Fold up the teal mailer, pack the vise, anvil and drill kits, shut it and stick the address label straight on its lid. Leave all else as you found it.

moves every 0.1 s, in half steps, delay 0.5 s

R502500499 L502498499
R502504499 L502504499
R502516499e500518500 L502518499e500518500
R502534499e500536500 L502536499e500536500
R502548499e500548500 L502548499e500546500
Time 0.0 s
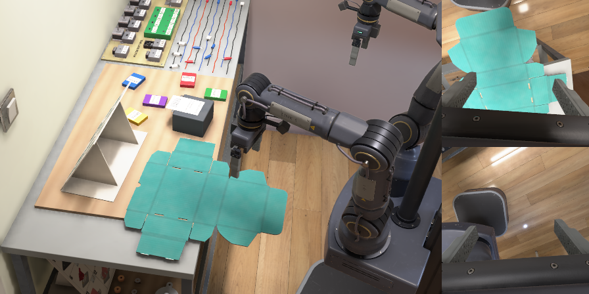C542 R628765669500600500547500588110e690712621 L533768536500600500452500412110e599711495

R502552499e500546500 L502552499e500546500
R502550499e500544500 L502550499e500544500
R502546499e500544500 L502546499e500544500
R502542499e500544500 L502540499e500544500
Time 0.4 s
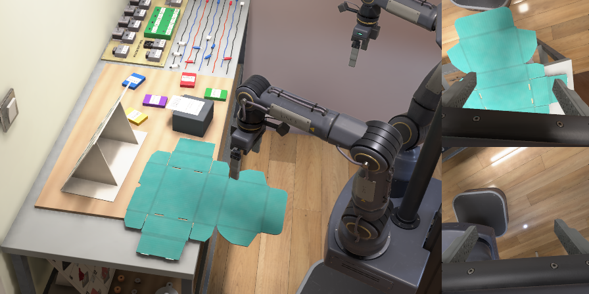C542 R628768669500600500547500588110e690712621 L533770536500600500452500412110e599712495

R502536499e500544500 L502536499e500544500
R502526499e500540500 L502526499e500540500
hold
hold
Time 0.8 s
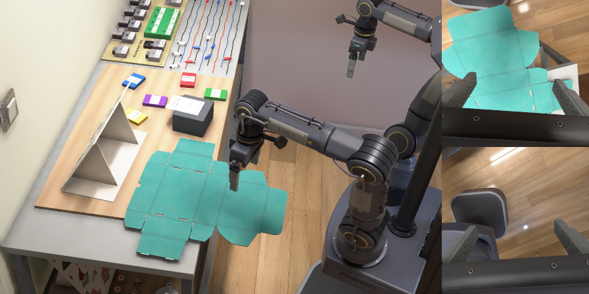C542 R629777669500600500547500588110e690722621 L533780536500600500452500412110e599722495

hold
hold
hold
B501501501
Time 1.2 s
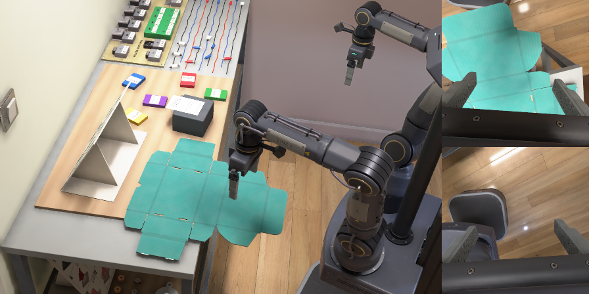C542 R629786669500600500547500588110e690731621 L533788536500600500452500412110e599731495

B508506508
B519514520
B530524533
B538532543
L495502496 B544537550
